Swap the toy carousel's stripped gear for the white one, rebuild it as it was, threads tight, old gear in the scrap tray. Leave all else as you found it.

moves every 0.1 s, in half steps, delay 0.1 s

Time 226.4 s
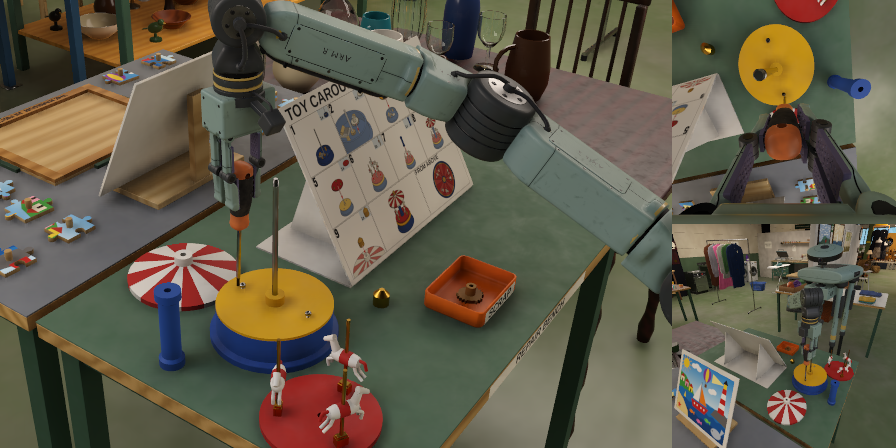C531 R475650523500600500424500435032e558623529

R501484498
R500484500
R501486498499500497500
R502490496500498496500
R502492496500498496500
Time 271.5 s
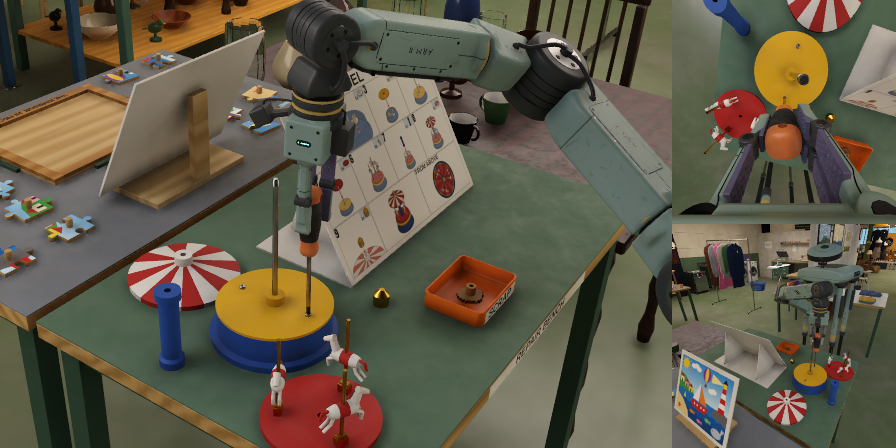C531 R499650508496600501543501590031e578615546

R502504501499616502500
R500504500499612502500e497500497
R501504498500614500500
R501504498500612500500e496498494
R501504498499608502500e496506500
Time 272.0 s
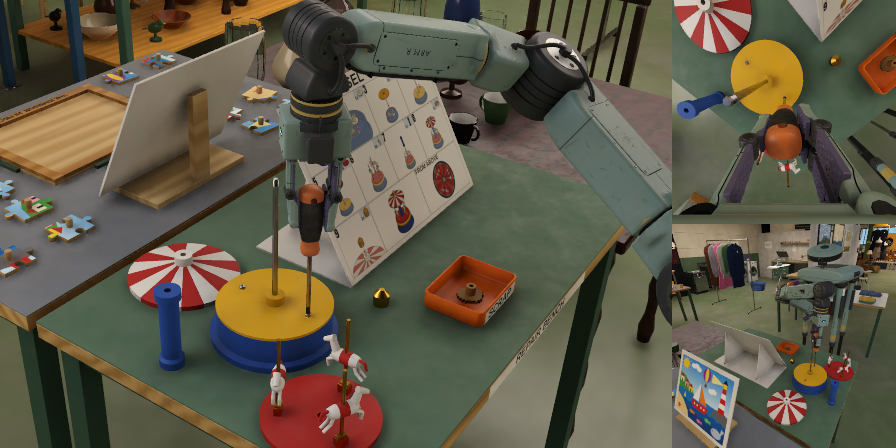C531 R499650508499600504600501507031e578614544

R500498500499568502500
R497492501499522502500
hold
R500494500
hold
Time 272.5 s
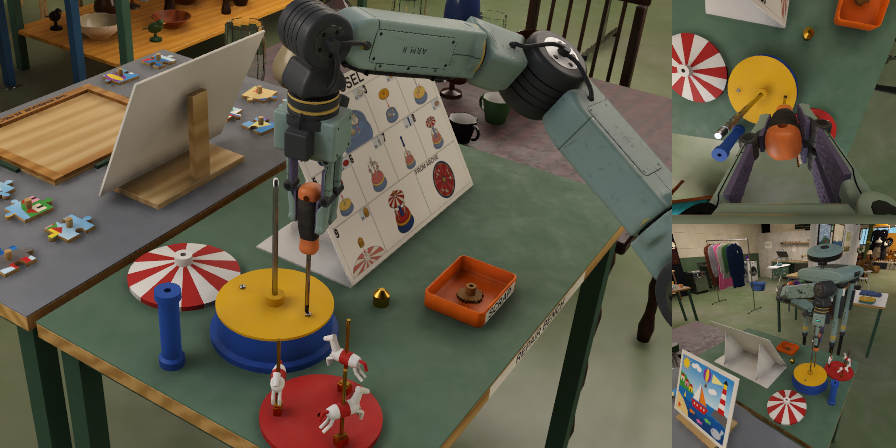C531 R499649508500600504590502456031e577613543

hold
R500500500500452500500
R498500499500404500500
R497500501500388500500
R497500501500388500500e488532512
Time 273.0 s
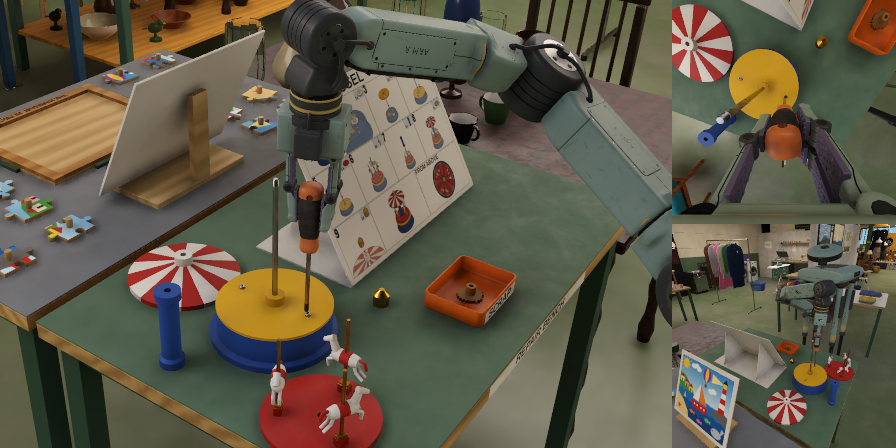C531 R499649508498600504599502490031e577616545

R498500499501390498500
R499502497501388498500
R499500497500388500500
R499500497500386500500e498514506
R499500497500386500500e498508504
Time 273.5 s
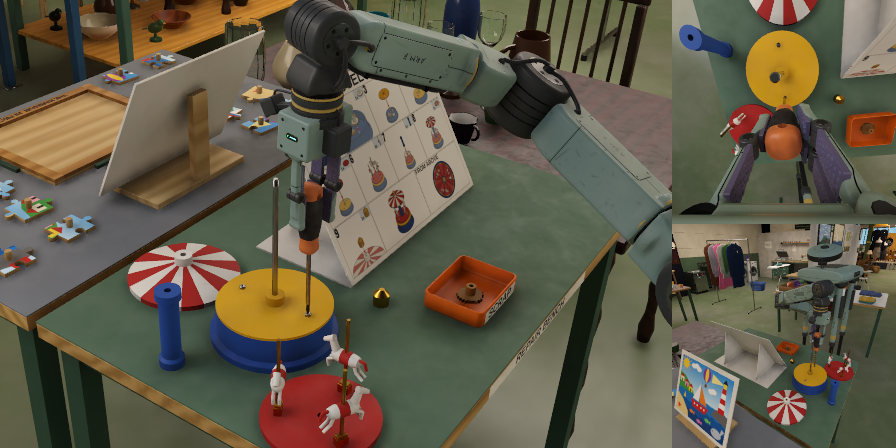C531 R499649508496600501557501582031e574623547

R499500497500388500500
R501500498498386499500e502498501
R501500498500388500500
R501498498500386500500e497500497
R501500498500388500500e498496495
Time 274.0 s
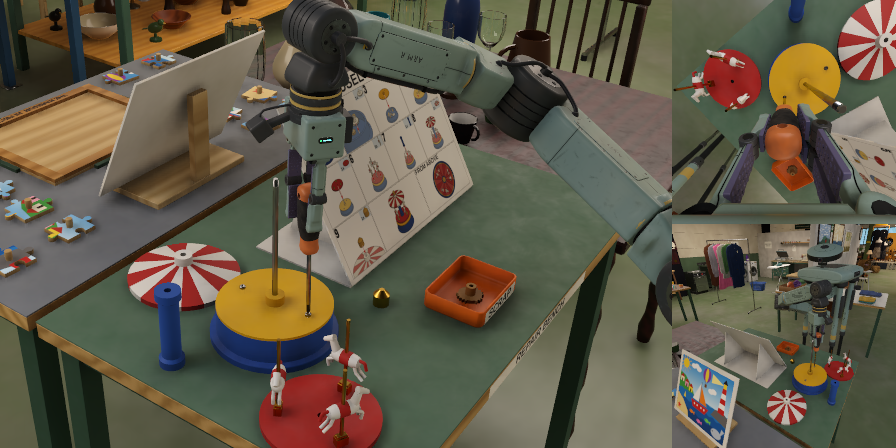C531 R499649507497600497455501589031e573624548

R503500499500390500500
R503498499500388500500e498494495
R502500501500386500500
R502498501500388500500e499490493
R502500501500386500500
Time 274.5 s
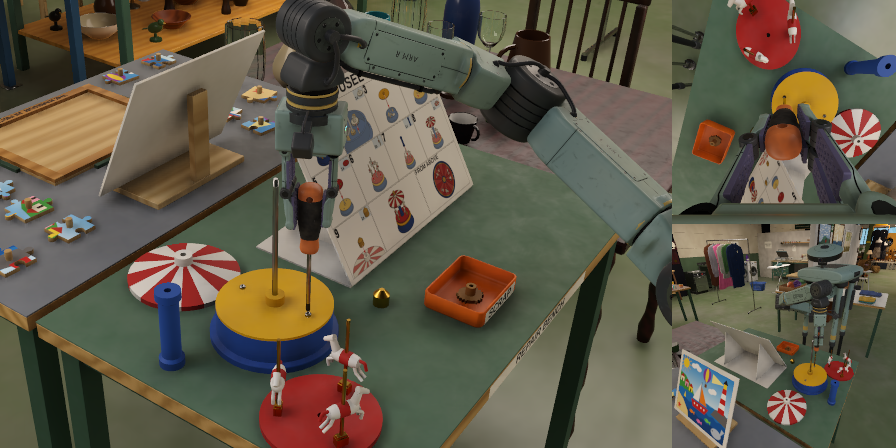C531 R499649507501600496400501504031e572624546

R502498501500388500500e496496494
R502500501500386500500e500490496
R502500501500394500500
R502506501500434500500
R500512500500486500500
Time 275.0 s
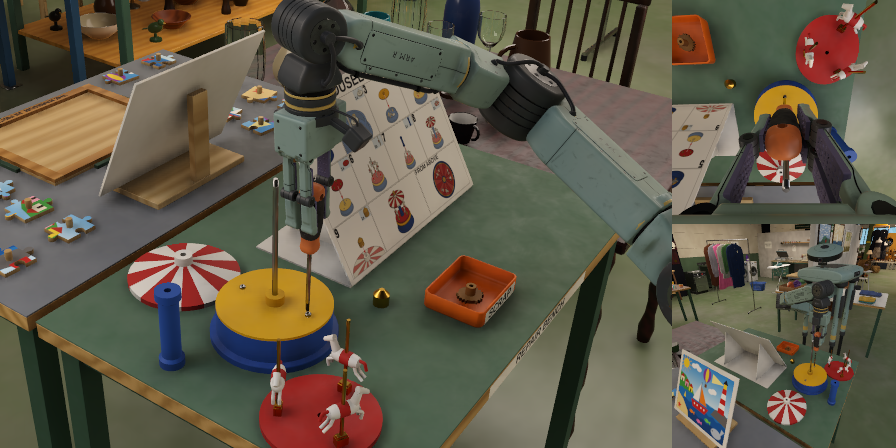C531 R500649507504600499448501415031e571623545

R500508500500544500500
R498504499502590501500
R496504498500610500500
R496504498500616500500
R498504499500614500500
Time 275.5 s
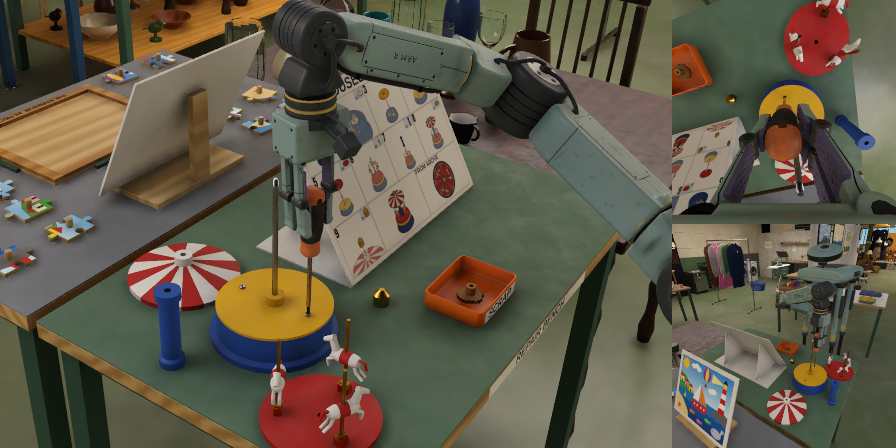C531 R500650507503600497415502447031e573622546

R497504501502614501500
R497504501500616500500
R497504501500612500500
R497504501500612500500e507498503
R497504501501612498500e500508504
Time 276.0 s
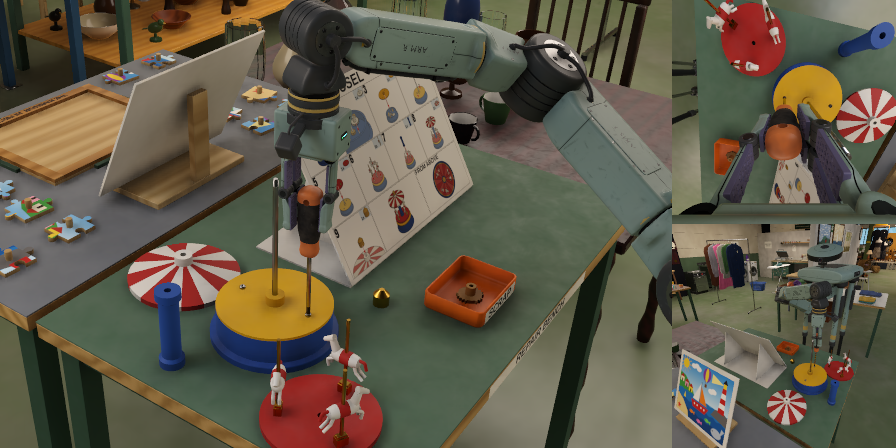C531 R499650507499600496413501549031e578615545

R499504502501614498500e500506504
R499504502500614500500e503500503
R499504502500612500500e501502503
R499504502500612500500e500500500
R499504502500612500500e500502500
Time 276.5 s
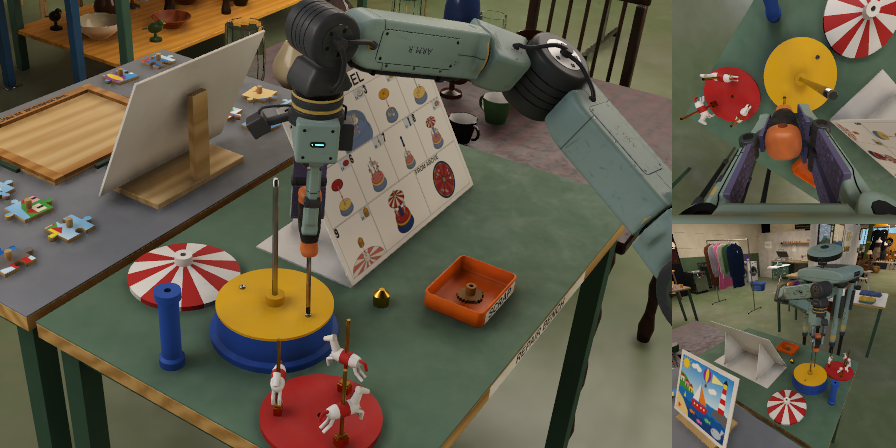C531 R499650507496600499502501600031e579615546

R501504503500616500500e501500498
R502504501500614500500e498502499
R500504500500612500500
R500504500500612500500e500490494
R500504500499612502500e494508500
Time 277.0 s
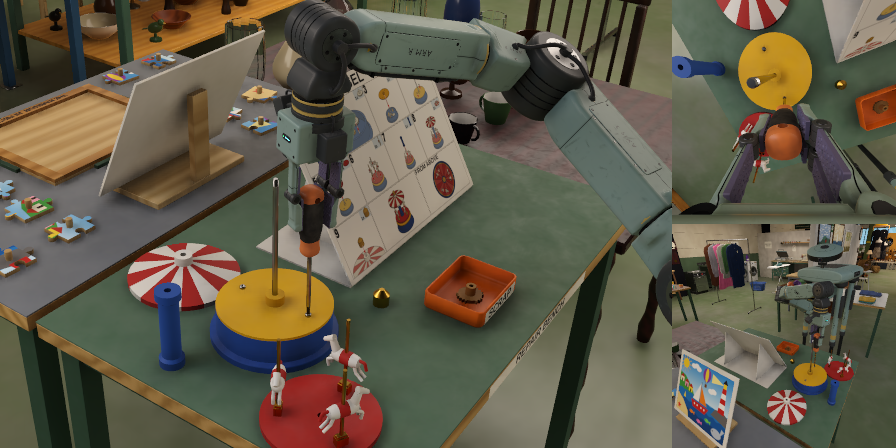C531 R499650508497600503589501546031e578614545

R500504500499612502500e494506498
R500504500499604502500
R501498498499566502500
R498492499499516502500
R498492499499456502500
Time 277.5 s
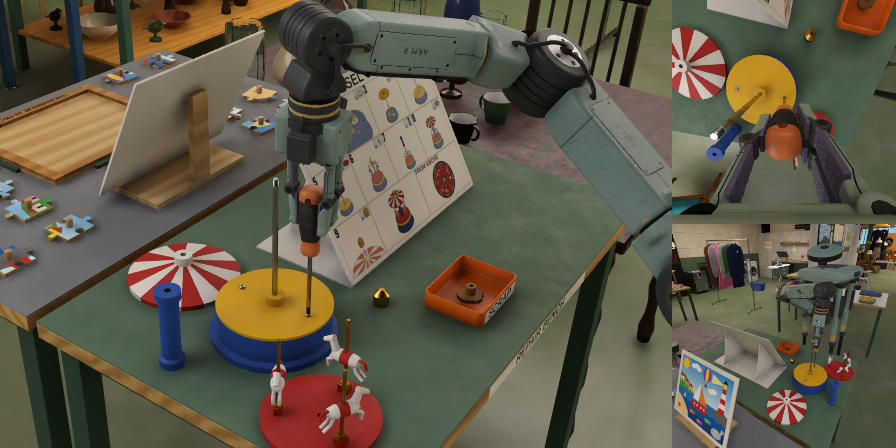C531 R500650508501600504591501458031e578612543

R497496501499410502500
R497498501500392500500
R498500499500390500500
R498500499500390500500
R498500499500386500500
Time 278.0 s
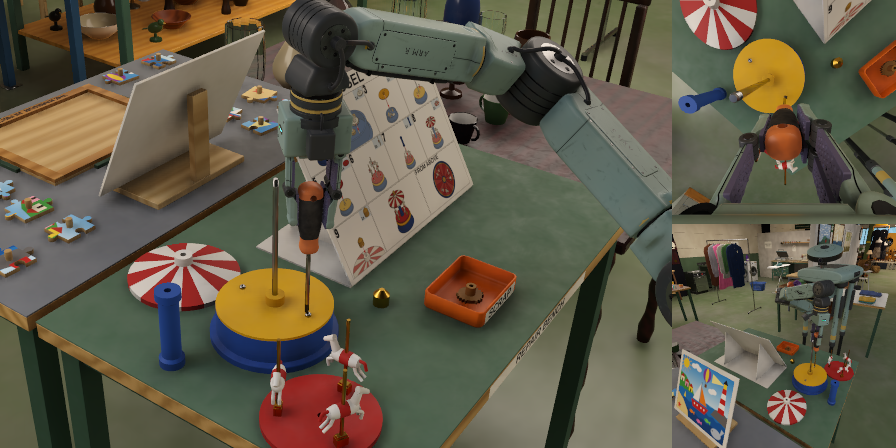C531 R499649508497600503595502532031e577617545

R498500499500386500500
R499500497500384500500
R499500497500388500500
R499500497500386500500e493512501
R499500497500386500500
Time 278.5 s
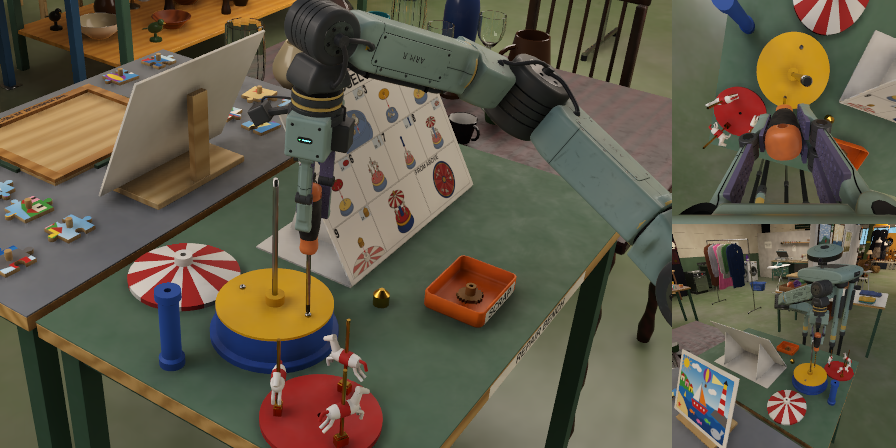C531 R499649507496600499518502598031e574624547

R502498496500390500500e501494498
R501500498500386500500
R503500499500386500500e502492496
R503500499500388500500
R503498499500386500500e495500496
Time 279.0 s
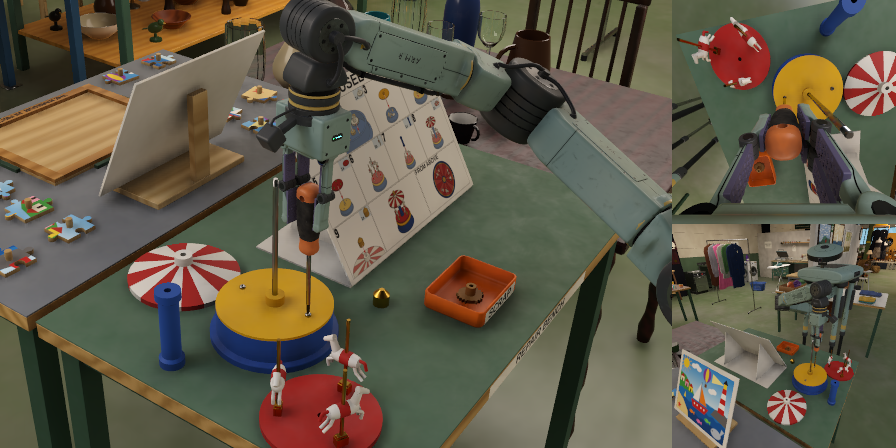C531 R499649507500600496416502554031e573624547

R503500499500386500500e498492495
R502500501500388500500
R502498501500386500500e499492493
R502500501500386500500
R502498501500388500500e498496495
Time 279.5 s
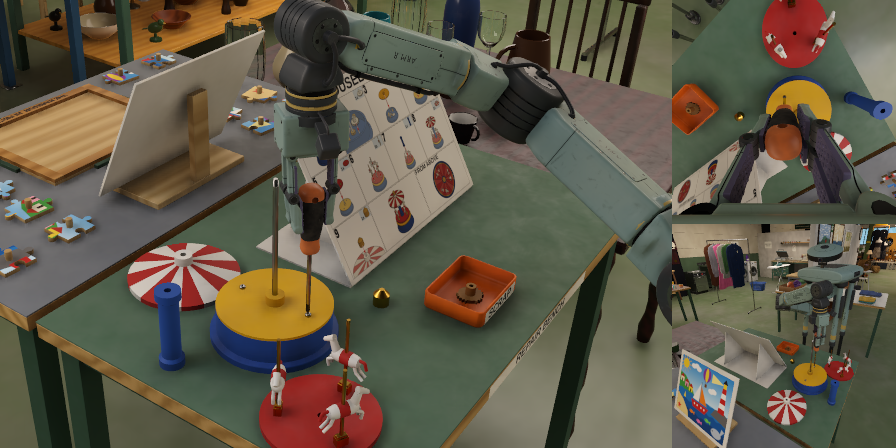C531 R499649507503600497408502461031e572623546

R502502501500394500500e502490496
R501506503500434500500
R500510500500476500500
R500508500
hold
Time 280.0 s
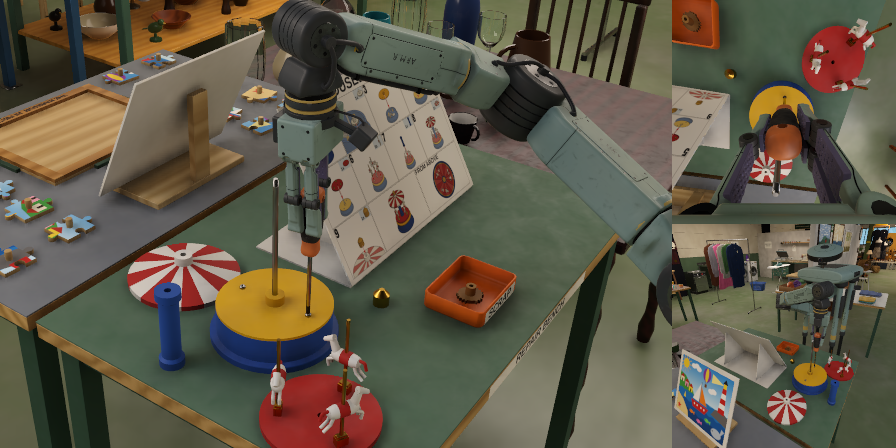C531 R500650507504600499456501410031e572623545

hold
R497504501502548501500
R496504498502596501500
R498504499500614500500
R497504501500614500500
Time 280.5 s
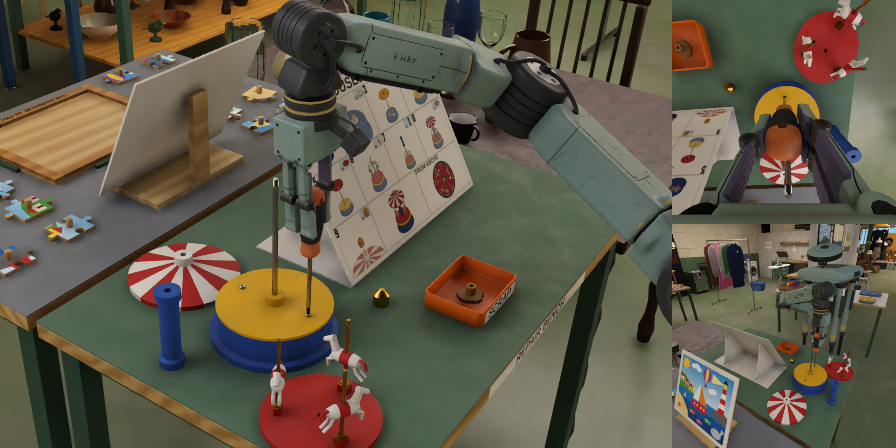C531 R500650507504600498421502438031e574620545

R497504501500614500500
R497504501502614501500
R497504501502612501500e513486501
R497504501502614501500
R497504501500616500500e505500504
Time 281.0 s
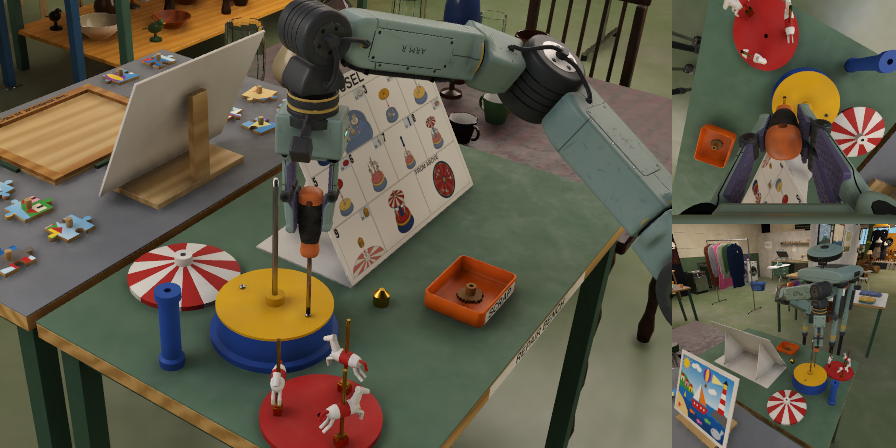C531 R499650507500600496404501528031e577616545

R497504501500616500500e501508507
R497504501500614500500e500508506
R499504502500612500500e503500503
R499504502500612500500e503502503
R499504502500612500500e502500501
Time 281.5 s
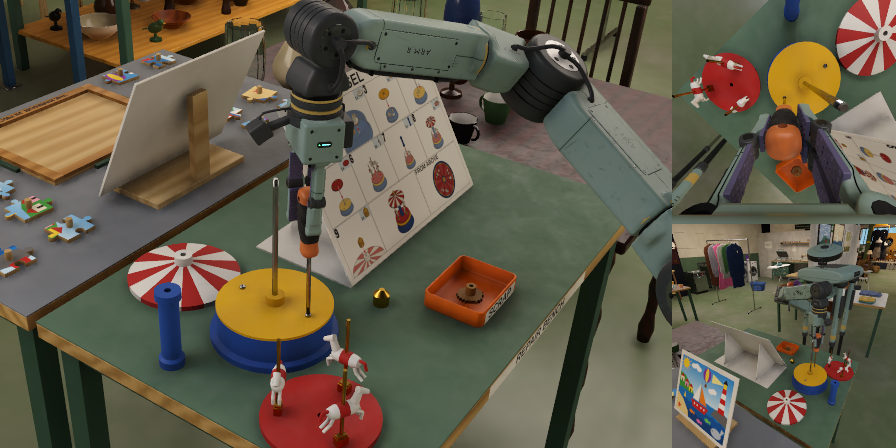C531 R499650507496600498480501598031e578616546

R499504502500614500500e500502500
R501504503500616500500e501498498
R501504503499614502500e498502499
R500504500500614500500
R500504500500614500500e494502498
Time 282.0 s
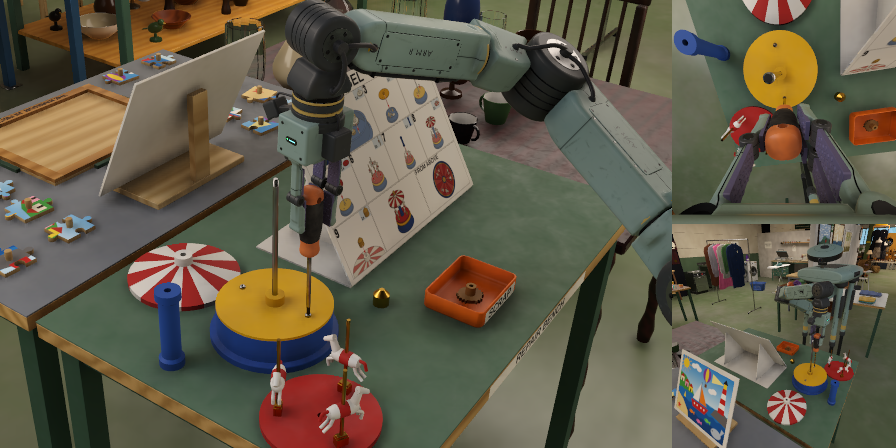C531 R499650508497600502577501564031e578615546

R501504498499612502500
R500504500499612502500e500496496
R500504500499606502500e494504498
R500498500499564502500
R498492499499516502500
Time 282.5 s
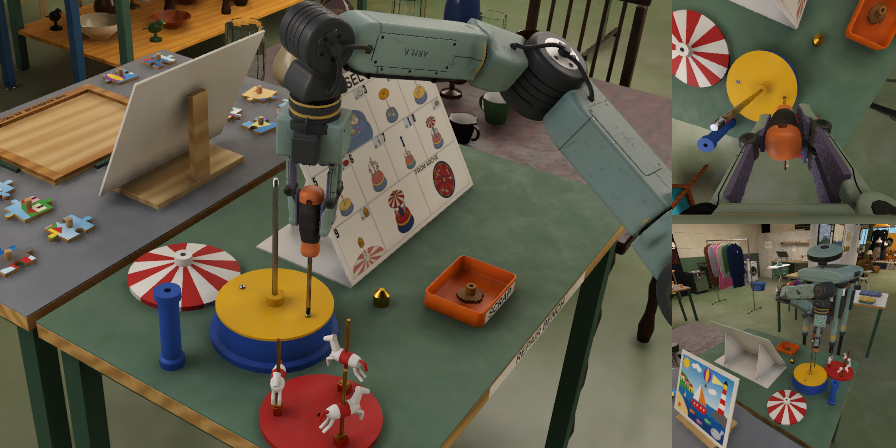C531 R500650508500600504594501466031e577614544

R498490499499458502500
R497494501501410503500
R499500502500390500500
R498500499500386500500
R496500498500388500500
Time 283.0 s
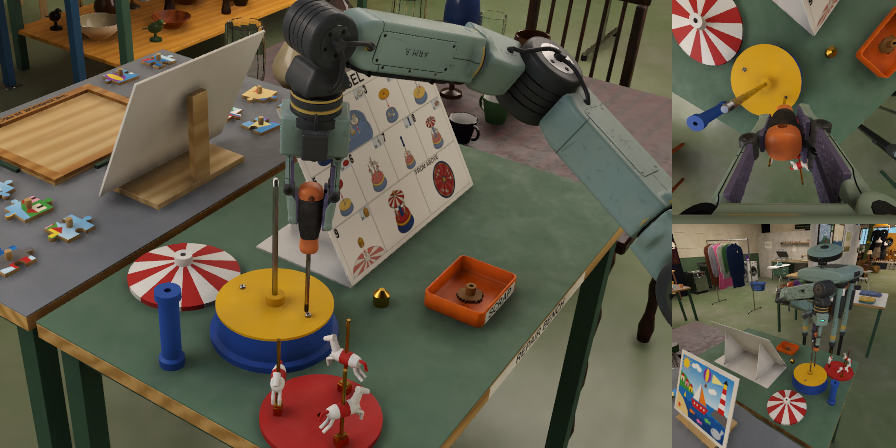C531 R499649508498600503599502512031e576617545

R498500499500386500500
R498500499500386500500
R499500497500386500500
R499500497500390500500e495510502
R499500497500388500500e500500500
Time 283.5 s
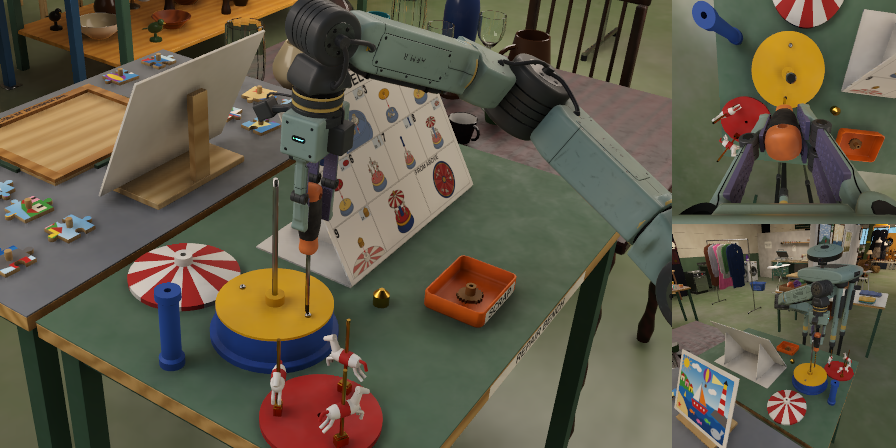C531 R499649508496600500538502593031e574624548

R501500498500388500500
R501500498500386500500e499498497
R501500498500386500500
R503498499500388500500e500492496
R503500499500388500500
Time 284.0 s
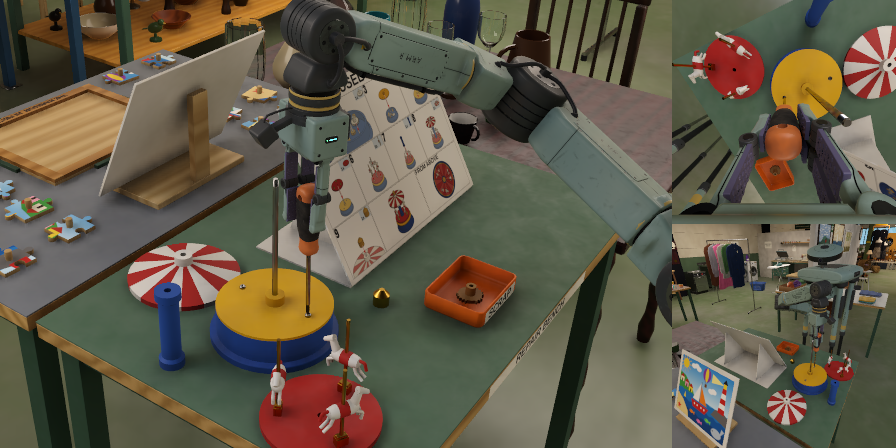C531 R499649507498600496437502577031e573625547

R503498499500390500500e495498496
R501500498500386500500e499490493
R503500499500384500500
R502500501500386500500e498496495
R501500503500388500500
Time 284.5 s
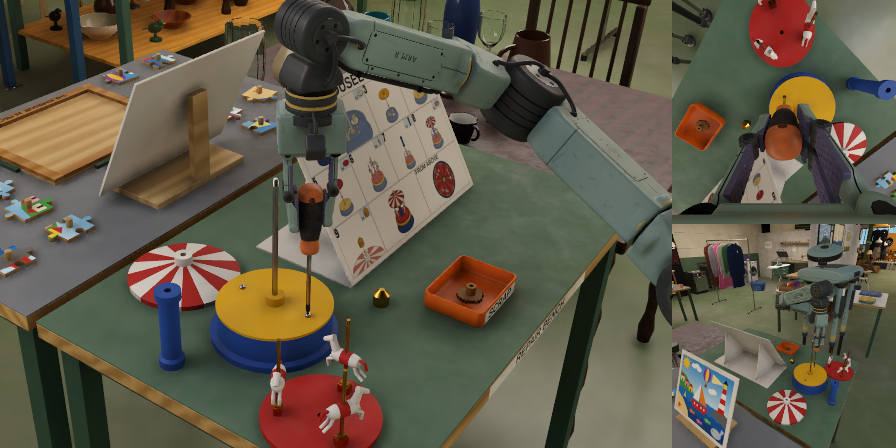C531 R499649507502600497402502481031e572624546

R502498501500388500500e500494496
R502502501500394500500e504486495
R502508501500434500500
R500516500500476500500
R499514502
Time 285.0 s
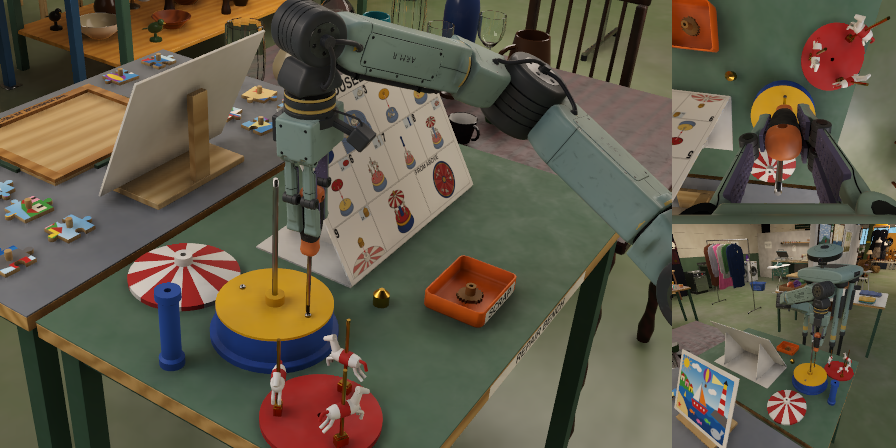C531 R500650507504600500455502411031e572622545

hold
hold
R497512501500530500500
R498512499502558501500
R498512499502570501500
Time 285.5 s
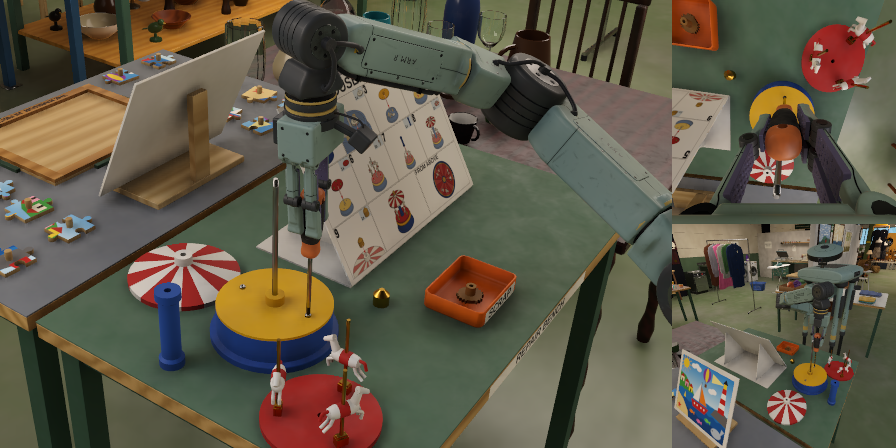C531 R500650507504600499449501414031e572622545

R497512501500572500500
R497512501500570500500
R497512501500570500500
R496512500500570500500
R496512500500570500500
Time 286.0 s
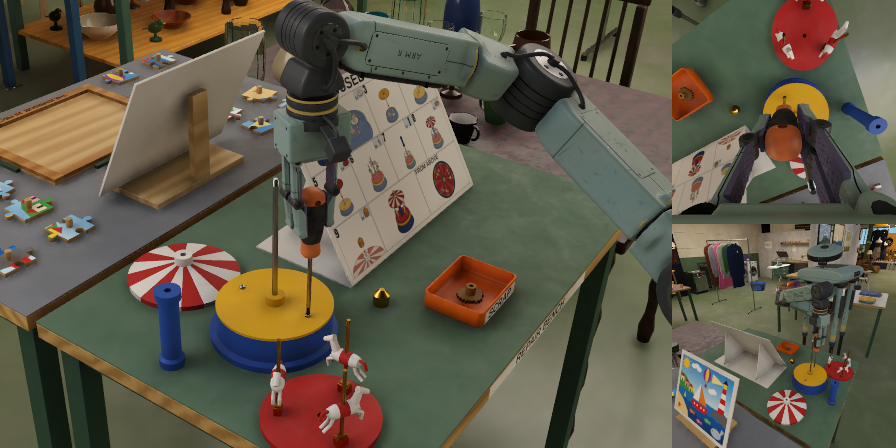C531 R500650507502600497407501462031e575619545

R497512501500572500500
R497512501500570500500
R497512501500570500500e507496503
R497512501500570500500e502504505
R497512503500570500500e502504505
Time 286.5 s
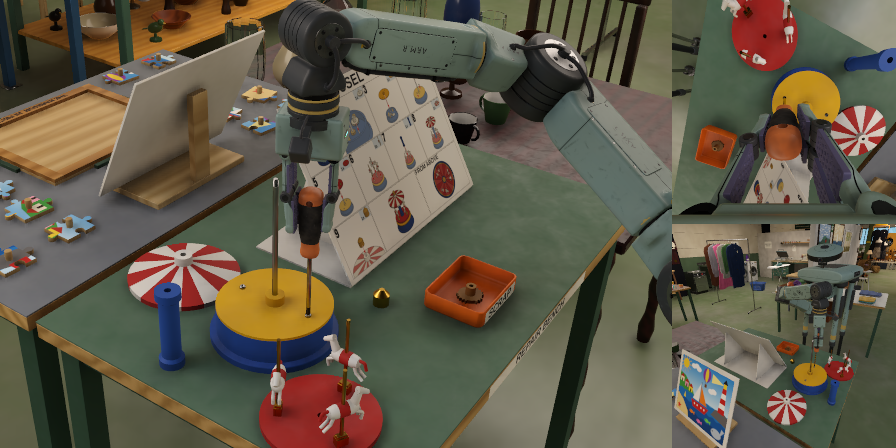C531 R499650507500600496403501526031e578615545

R497512503500572500500e499512508
R497512501500572500500e501508507
R497512501500570500500
R499512502500570500500e505500504
R499512502500572500500e500510506
